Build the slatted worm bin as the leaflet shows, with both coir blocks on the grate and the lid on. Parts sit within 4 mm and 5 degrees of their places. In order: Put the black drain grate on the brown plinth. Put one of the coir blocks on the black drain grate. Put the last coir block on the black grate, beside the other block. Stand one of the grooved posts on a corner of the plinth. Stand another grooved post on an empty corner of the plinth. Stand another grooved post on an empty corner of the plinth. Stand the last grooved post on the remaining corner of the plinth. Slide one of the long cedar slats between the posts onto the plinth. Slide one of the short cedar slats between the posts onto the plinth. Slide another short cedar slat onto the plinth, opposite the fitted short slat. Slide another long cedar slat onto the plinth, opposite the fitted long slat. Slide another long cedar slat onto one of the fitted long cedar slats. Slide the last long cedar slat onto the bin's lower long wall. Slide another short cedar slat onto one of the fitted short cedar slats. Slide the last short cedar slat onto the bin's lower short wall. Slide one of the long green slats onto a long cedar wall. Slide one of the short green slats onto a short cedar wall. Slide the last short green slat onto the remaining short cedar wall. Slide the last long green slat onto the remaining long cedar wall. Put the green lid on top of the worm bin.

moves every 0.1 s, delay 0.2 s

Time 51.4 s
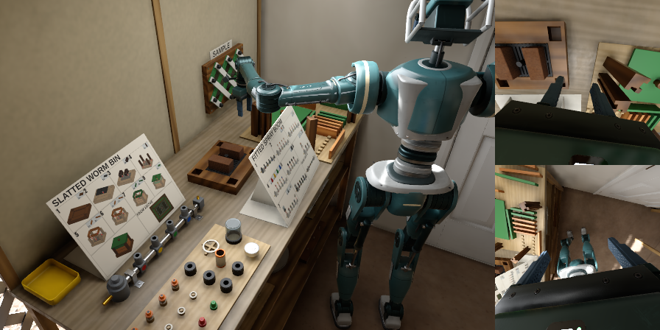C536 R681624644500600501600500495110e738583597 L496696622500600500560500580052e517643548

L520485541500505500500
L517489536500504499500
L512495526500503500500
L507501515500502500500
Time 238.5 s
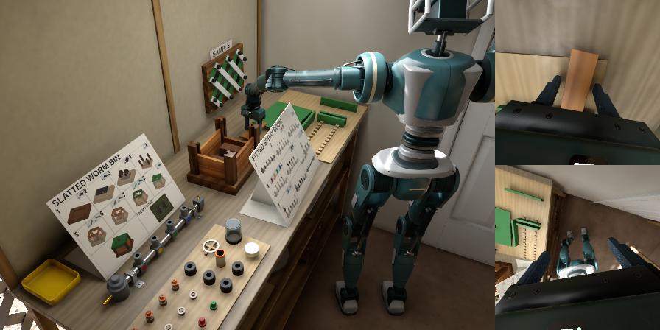C536 R684624666500600501600500501110e745582623 L504738647501600500421500561061e526643586

hold
L500500500500499500460
L500500500500499500460
L500500500500500500460
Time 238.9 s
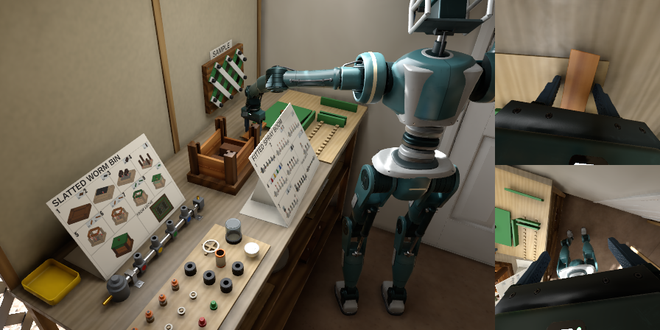C536 R684624666500600501600500501110e745582623 L504739646501600500421500561061e526644587

L500500500500500500460
L500500500500500500490
L500500500500500500490
L500500500500500500490
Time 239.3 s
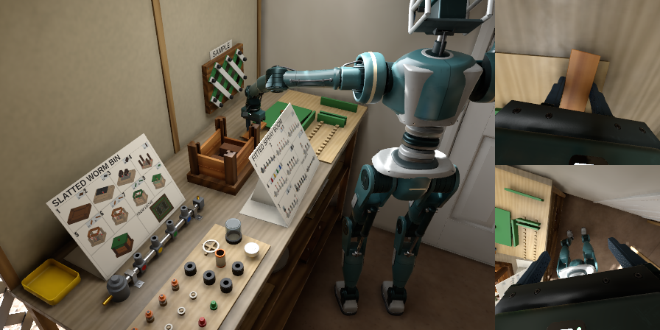C536 R684624666500600501600500501110e745582623 L504739646501600500420500560044e526644587

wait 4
L500490500
L500478499
L499470496500502500500
L496465492500504500500
L492462483499507500500
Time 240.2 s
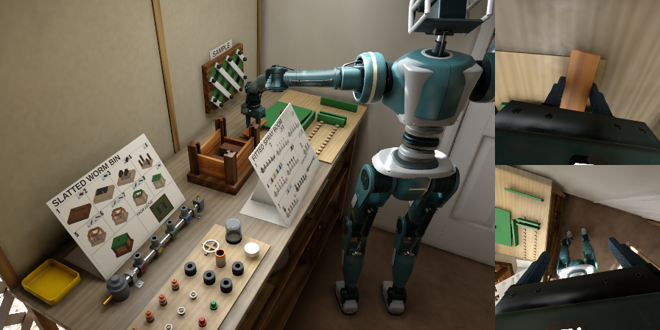C536 R684624666500600501600500501110e745582623 L504733646500600500420500560044e525643585

L488461475498510501500
L486461471498512501500e501494466
L486461469498513501500e503497466
L486461469499513501500e504498469
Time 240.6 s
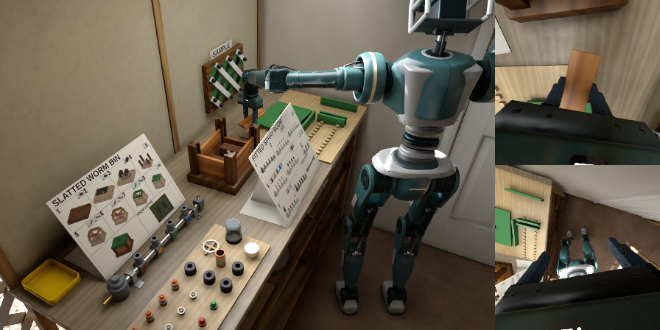C536 R684624666500600501600500501110e745582623 L500716638499600499429500570044e525638573

L485461469499513501500
L484464468498513502500
L484470467498513502500
L483480464499515502500
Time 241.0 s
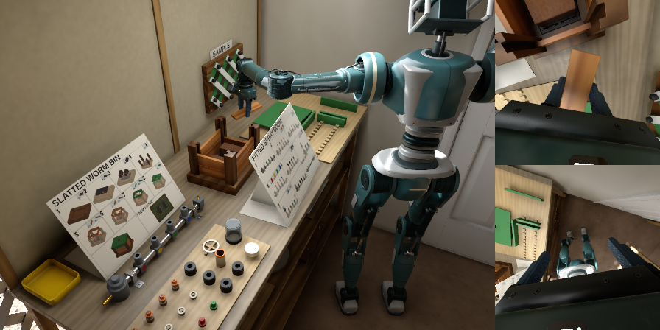C536 R684624666500600501600500501110e745582623 L493699624497600498444499583044e527637559

L481489461499517502500
L480494459499518502500e510499475
L480497458499518502500e511502475
L480498458499518503500
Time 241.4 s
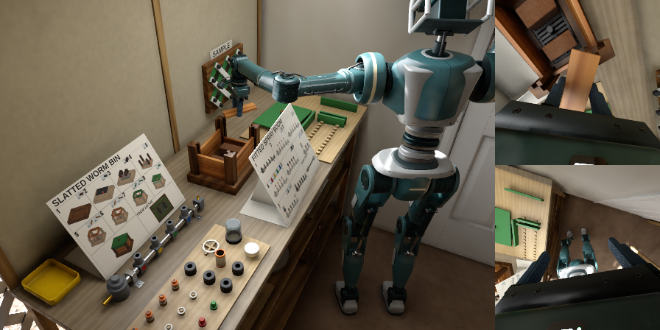C536 R684624666500600501600500501110e745582623 L486691608493600498465499594044e531634548

L480498458499518503500
L480497458499517503500
L480497458500518503500e511502482
L480497458500518502500e512505483
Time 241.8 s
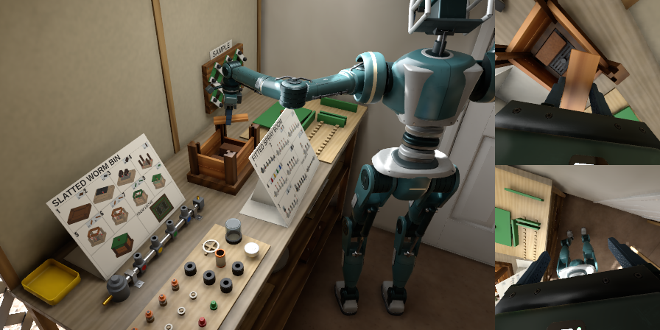C536 R684624666500600501600500501110e745582623 L477690589488599500492500600044e536634538

L480497458500518502500e509505487
L480497459500519503500
L480498460501518503500
L483501465501515502500
